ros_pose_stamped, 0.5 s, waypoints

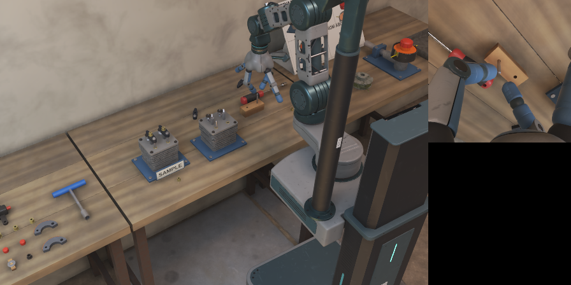R 528 -5 923, -1 0 -100, -11 99 1, 18, tips 0 -18 157, 124 0 138, 0 18 157, -124 0 138. Base. Camera -764 876 2018, 66 -35 -66, -49 -87 -2
pose: {position: {x: 0.5275, y: -0.0055, z: 0.9228}, orientation: {x: 0.054, y: -0.999, z: -0.003, w: 0.005}}
gripper: {position: 0.0177}
thumb: {thumb_x: 0.0000, thumb_y: -0.0183, thumb_z: 0.1571}
index: {index_x: 0.1237, index_y: 0.0000, index_z: 0.1384}
middle: {middle_x: 0.0000, middle_y: 0.0183, middle_z: 0.1574}
ring: {ring_x: -0.1237, ring_y: 0.0000, ring_z: 0.1384}
base: {forward: 0.0000, left: 0.0000, turn_left: 0.000}

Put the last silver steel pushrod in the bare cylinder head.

pose: {position: {x: 0.5277, y: -0.0061, z: 0.9124}, orientation: {x: 0.054, y: -0.999, z: -0.001, w: 0.002}}
gripper: {position: 0.0120}
thumb: {thumb_x: 0.0000, thumb_y: -0.0153, thumb_z: 0.1561}
index: {index_x: 0.1227, index_y: 0.0000, index_z: 0.1384}
middle: {middle_x: 0.0000, middle_y: 0.0133, middle_z: 0.1554}
base: {forward: 0.0003, left: 0.0000, turn_left: 0.000}
